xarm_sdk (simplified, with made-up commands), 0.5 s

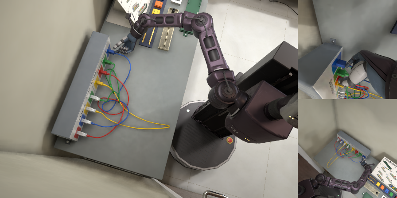R 98 -678 894, 97 -26 -2, -1 4 -100, 22, tips 12 12 105, 13 58 104, 6 36 63, -8 33 56, -18 33 50. Base. Camera 474 -284 1915, -26 -11 -96, -59 80 6
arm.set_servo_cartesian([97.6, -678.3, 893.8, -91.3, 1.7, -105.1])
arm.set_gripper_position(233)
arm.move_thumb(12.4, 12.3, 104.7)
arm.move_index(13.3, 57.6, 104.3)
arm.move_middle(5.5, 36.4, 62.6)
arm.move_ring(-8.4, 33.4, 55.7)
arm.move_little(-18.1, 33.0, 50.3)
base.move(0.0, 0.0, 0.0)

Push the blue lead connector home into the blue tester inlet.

arm.set_servo_cartesian([50.5, -661.4, 924.3, -89.9, 0.1, -105.8])
arm.set_gripper_position(331)
arm.move_thumb(12.4, 8.2, 104.6)
arm.move_index(14.1, 69.5, 105.1)
arm.move_middle(5.5, 36.5, 62.3)
arm.move_ring(-8.4, 33.4, 55.0)
arm.move_little(-17.9, 33.0, 49.7)
base.move(0.1, -0.4, 0.0)
